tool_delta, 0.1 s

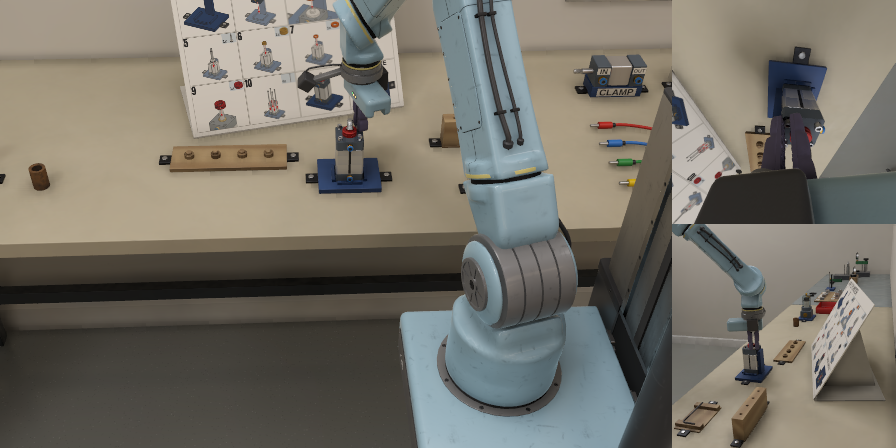R 48 791 1182, 1 100 0, 37 0 -93, 7. Camera 901, 1 66 75, 100 -1 0

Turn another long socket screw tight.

R499498499500500488515
